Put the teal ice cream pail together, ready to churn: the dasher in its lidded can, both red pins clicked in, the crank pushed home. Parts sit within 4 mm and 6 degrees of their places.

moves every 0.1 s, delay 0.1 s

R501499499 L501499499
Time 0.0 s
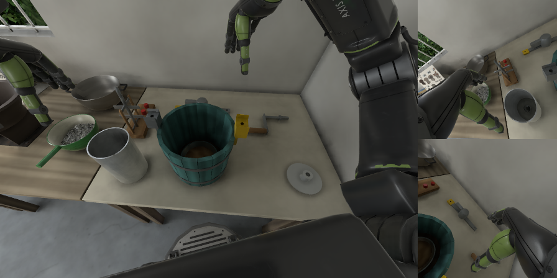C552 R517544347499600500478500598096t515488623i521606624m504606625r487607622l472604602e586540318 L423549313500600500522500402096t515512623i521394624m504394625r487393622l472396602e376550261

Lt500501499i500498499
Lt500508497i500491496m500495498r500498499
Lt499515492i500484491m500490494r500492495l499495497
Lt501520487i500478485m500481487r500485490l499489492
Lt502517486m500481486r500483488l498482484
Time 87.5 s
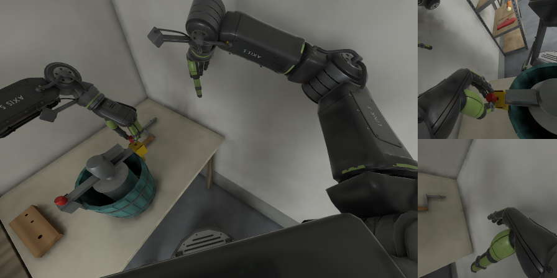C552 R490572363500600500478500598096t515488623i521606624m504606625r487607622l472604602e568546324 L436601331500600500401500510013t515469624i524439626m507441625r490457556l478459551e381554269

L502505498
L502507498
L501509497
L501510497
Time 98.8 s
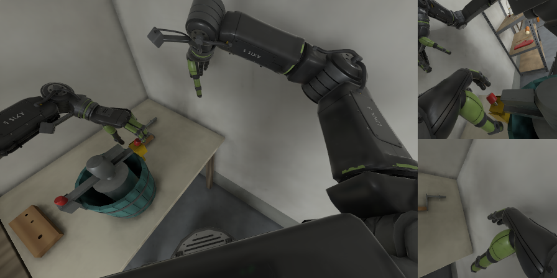C552 R490572363500600500478500598096t515488623i521606624m504606625r487607622l472604602e568546324 L438603331530595495405530503078t515509622i524416625m507417625r490460566l479461560e380562265

L502502497502494516500t500487501
L502503498502495514500
L501503499501497510500
L501503499500498506500
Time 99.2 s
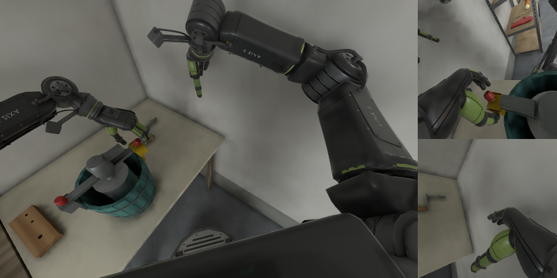C552 R490572363500600500478500598096t515488623i521606624m504606625r487607622l472604602e568546324 L438605330506600500400506494059t515491624i524416626m507417625r490460566l479461560e378556264

L501501498500499503500
hold
L501499499
hold
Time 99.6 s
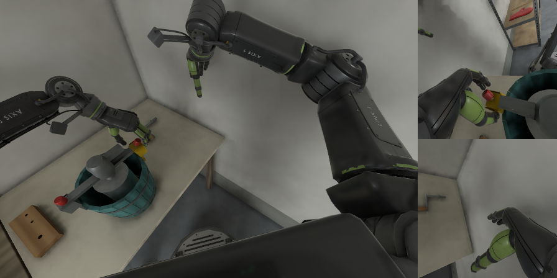C552 R490572363500600500478500598096t515488623i521606624m504606625r487607622l472604602e568546324 L438606330500600500400500492059t515490624i524416626m507417625r490460566l479461560e379555264

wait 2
Lt500488500i500511499m500512500
L500499499
Lt500489500i500512500m500512500
L499499499t500491500i500510500m500505500
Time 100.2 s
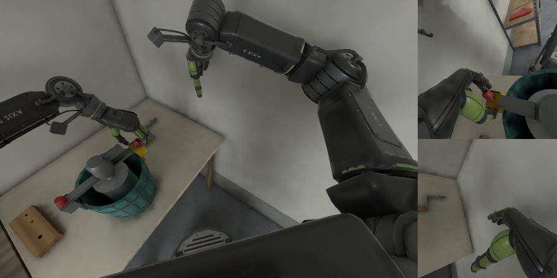C552 R490572363500600500478500598096t515488623i521606624m504606625r487607622l472604602e568546324 L437606330500600500400500492039t515480624i524426625m507427625r490460566l479461560e379555264

Lt500493500i500504500m500505500
Lt500498500i500504500m500504500
Lt500498500i500502500
Lt500498500r500500499l500500499
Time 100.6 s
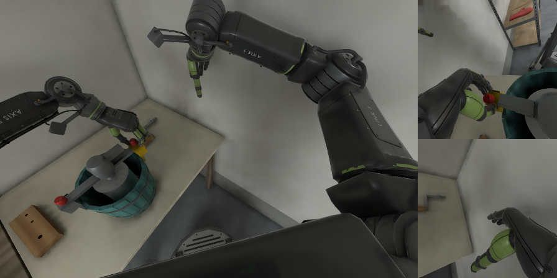C552 R490572363500600500478500598096t515488623i521606624m504606625r487607622l472604602e568546324 L437606330500600500400500492026t515474624i524433625m507433625r490460566l479461560e378556264

Lt500498500r499500500l501500500
Lt500497500i499502500m500502500r500500499
L501498499t500495499i499503500m500503499r500500497l501499498
L501497499t499500500i500500501m499500500r500499500l500500501
L502495499t500501500i500499500m500499500r500500501l500500501
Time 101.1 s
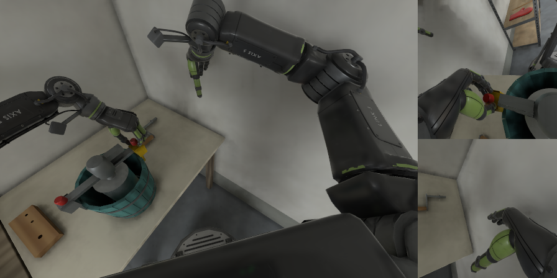C552 R490572363500600500478500598096t515488623i521606624m504606625r487607622l472604602e568546324 L437606330500600500400500492020t515470624i523436625m507436625r490460564l479461558e378555264

L502495499
L501496499
hold
hold
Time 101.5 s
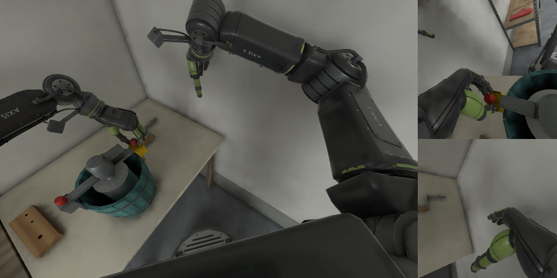C552 R490572363500600500478500598096t515488623i521606624m504606625r487607622l472604602e568546324 L437605330500600500400500492023t515472624i523435625m506434625r490460566l479461560e378555264

hold
Lt500495500i500504500m500504500
hold
Li500504500m500505500
Lt500501500i500505500m499500500
Lt500499500i501500500m500501500
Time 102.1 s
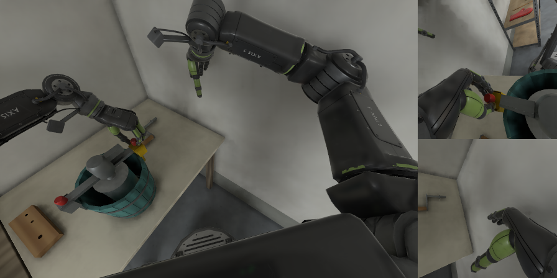C552 R490572363500600500478500598096t515488623i521606624m504606625r487607622l472604602e568546324 L437605330500600500400500492017t515470625i523438625m507437625r490460566l479461560e378555264

Lt501491498i500503499m500504499r500500499l500500499
Lt502483495i499505498m500507497r500500497l500500497
Lt501485495i499506498l501500497
Lt501486496i499507498m499508497r500500497
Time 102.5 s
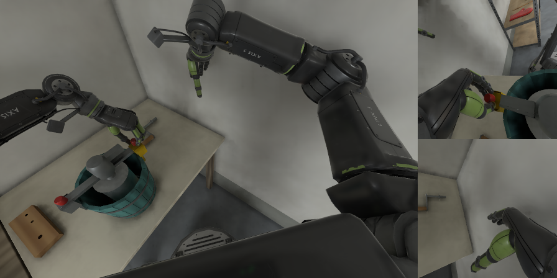C552 R490572363500600500478500598096t515488623i521606624m504606625r487607622l472604602e568546324 L437605330500600500400500492015t515468624i524439625m506438626r490460565l479461559e378555264

Lr500500497l501499497
hold
L501500499r500500497
L501502499r500500497l500500498
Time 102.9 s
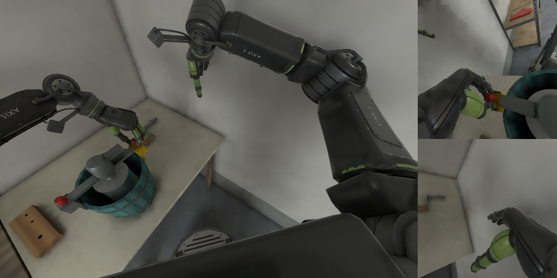C552 R490572363500600500478500598096t515488623i521606624m504606625r487607622l472604602e568546324 L437605330500600500400500492014t515468624i524440625m506438625r490460561l479460555e378555264

L501504499
L501506499t501484495i498507498m500508497r500499497l500500498
L501507499t501482494i498508497m500509496l500499498
L501509499t501480493i498509497m500510496
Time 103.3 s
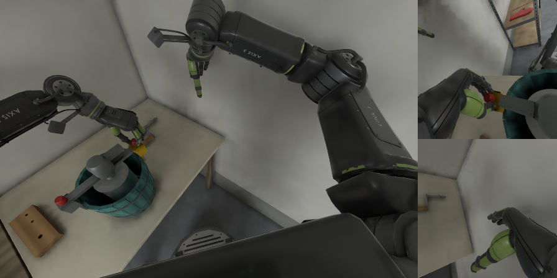C552 R490572364500600500478500598096t515488623i521606624m504606625r487607622l472604602e568546324 L437605331501600501400501492014t516468624i524440625m506438625r490460558l479460553e378555264

L501509499r499499499
Ll500499499
Lr500499499
hold
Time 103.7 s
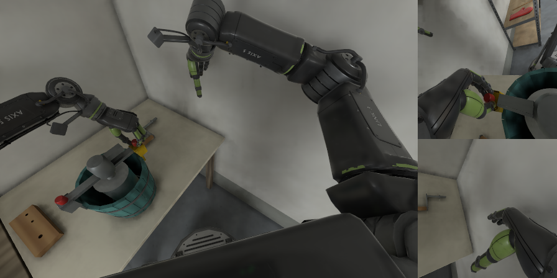C552 R490572364500600500478500598096t515488623i521606624m504606625r487607622l472604602e568546325 L437607331501600501400501492013t516468624i523440625m506439625r490459557l478459551e378556265

hold
R502497494500503500500 L501504499t500490497i499504498m500505498
R504494488500507500500 L501503499t501500500i500501500m500501500
R506490477500513500500 L501502499t500502500i500498500m500498500
R507487468500519500500e494483499 L501501499t500504500i500496500m500496500
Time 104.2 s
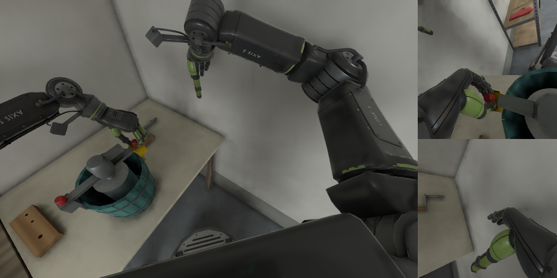C552 R490571361500600500483500599096t515488623i521606624m504606625r487607622l472604602e568545324 L437607331500600500400500492015t516469624i524440625m506439625r490458556l478458551e378556264

R508484460500523500500e493468496 L500499499t499509500i500489500m500490500r500501502l500501501
R508482457500525500500e491458493 L500494499t499510500i500489500r500501504l500501503
R509481455500526500500e489454489 L501483499t499510500i500493500l501503504
R510482455500525500500e487454486 L501473499t500503500r500501506l501501506
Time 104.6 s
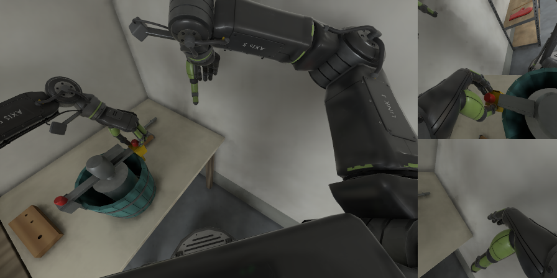C552 R493565345500600501516500599096t515488623i521606624m504606625r487607622l472604602e565533322 L437606330500600500400500492031t515476624i524430625m506430625r491459558l478459552e378555264

R510483455499526500500e486453482 L501470499t500499500l500500504
R510482455499526500500e486450476 L501470499r500500504l500501503
R510482456499526500500e487451471 L502478500r500500502l500500502
R510482456499526500500e487454468 L502486500r500500502
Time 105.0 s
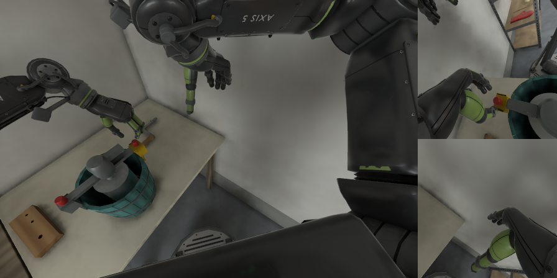C552 R497558326499600501552499585096t515488623i521606624m504606625r487607622l472604602e560512314 L437594330500600500400500492036t515479624i524428625m506428625r491460564l478461557e378551264

R510483458499524500500e489459466 L501493499l500500502
R509485463499521500500e491465466
R506489473499516500500e493476474
R504493484499510500500e495486484
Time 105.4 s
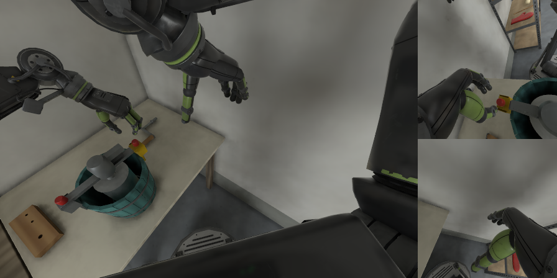C552 R501552309500600501579499561096t515488623i521606624m504606625r487607622l472604602e556494300 L437591330500600500400500492035t515478624i524428625m506428625r491460566l478461560e379550265

R503497492e498494492
R502499497499501500500
hold
hold
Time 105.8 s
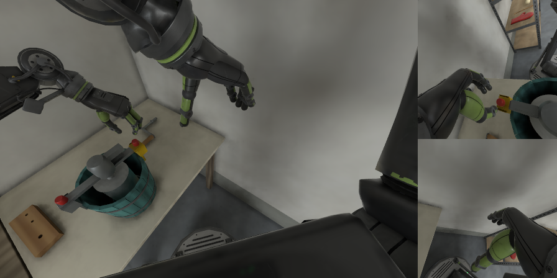C552 R502550305500600501584500554096t515488623i521606624m504606625r487607622l472604602e555490295 L437591331500600500400500492035t515478624i524428625m506428625r491460566l478461560e379550265

hold
hold
R502498498
hold
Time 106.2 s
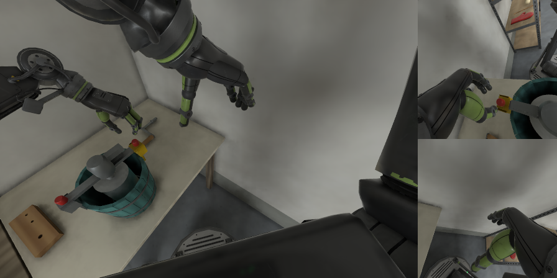C552 R502550305500600500584500554096t515488623i521606624m504606625r487607622l472604602e555490295 L437591331500600500400500492035t515478624i524428625m506428625r491460566l478461560e379549265

hold
hold
B502500499
R502499498 B509501495
B518503488
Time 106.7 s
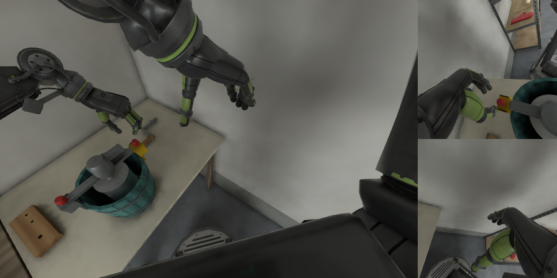C552 R502550305500600500584500554096t515488623i521606624m504606625r487607622l472604602e555490296 L437590331500600500400500492035t515478624i524428625m506428625r491460566l478461560e379550265

B528505482
L500501504 B537506477
R499501505 B544506473
B549507469
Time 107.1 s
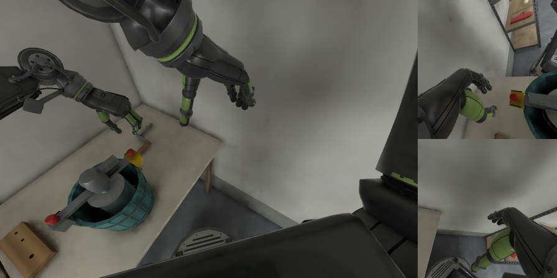C551 R502549305500600501584500554096t515488623i521606624m504606625r487607622l472604602e555490297 L437590331500600501400500492035t515478624i524428625m506428625r491460566l478461560e379550267

B551507468
B551507468
B548507469
B544506472
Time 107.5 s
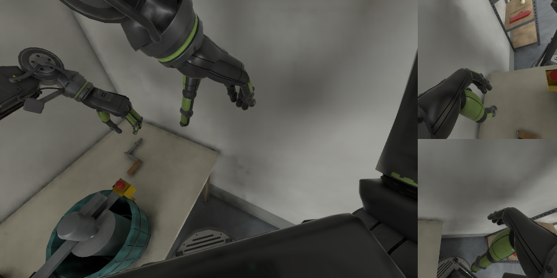C552 R502550305500600500584500554096t515488623i521606624m504606625r487607622l472604602e556490295 L437591331500600500400500492035t515478624i524428625m506428625r491460566l478461560e379549265

B539505475
B531505481
B522504486
B511502493
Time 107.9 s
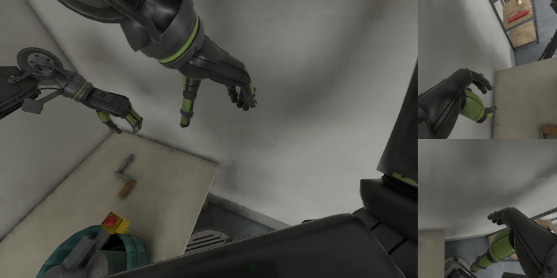C552 R503550304500600500584500554096t515488623i521606624m504606625r487607622l472604602e556489294 L437591330500600500400500492035t515478624i524428625m506428625r491460566l478461560e379549263

hold
hold
hold
hold
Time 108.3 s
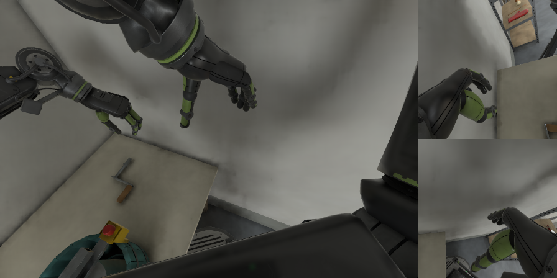C552 R503549304500600501584500554096t515488623i521606624m504606625r487607622l472604602e555489294 L437590330500600500400500492035t515478624i524428625m506428625r491460566l478461560e379549264

hold
hold
hold
hold
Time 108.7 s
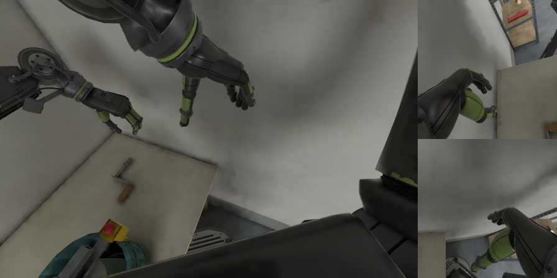C552 R502550305500600500584500554096t515488623i521606624m504606625r487607622l472604602e555490295 L437591331500600500400500492035t515478624i524428625m506428625r491460566l478461560e379549265

hold
hold
L499502499500503500500t500499500m500501500
L496507499500507500500t500492499i500503500m500504499r499500499l501500499
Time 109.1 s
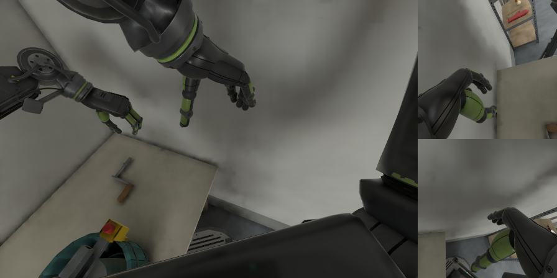C552 R502550305500600501584500554096t515488623i521606624m504606625r487607622l472604602e555490295 L437590331500600500400500492035t515478624i524428625m506428625r491460566l478461560e379549265

L492514497500514500500t500498500i500500501m500501500r499500500
L488519495500520500500t500492499i500504500m500504499r500499499l500499498
L485522495500523499500t500501500m500502500r500500501l500500501
L484524495500525499500t500495499i500504499m500503499r500499500l500499500
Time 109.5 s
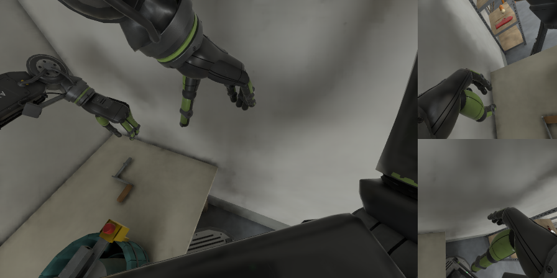C552 R502550305500600500584500554096t515488623i521606624m504606625r487607622l472604602e555490295 L433597330500600500401500512029t515474624i524430626m506431625r490460565l479461559e380553267

L483526494500526500500t500503501i500499500m500499501r500500501l500500501
L483526494501526500500t500495500i500502500m500501500r500500499l500500499
L483525494501526500500t501490498i499505499m500504499r500500497l500500497
L483525495500527500500t500502500i500500501m500500501r500500501l501500500
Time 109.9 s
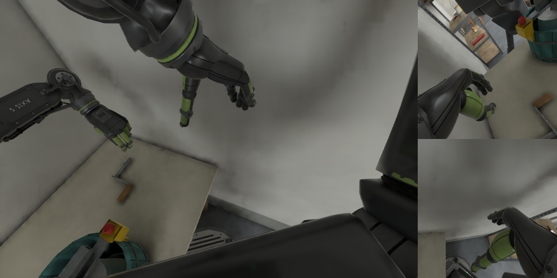C552 R502550305500600500584500554096t515488623i521606624m504606625r487607622l472604602e555490295 L425608328501600501413501549025t515472624i524432625m506432625r490460566l478461559e383558271

L484525495500526499500i500498501
L484526494500526499500m500497501r500500502l500500502
L483525494501526500500l500500501
L483525495501526500500
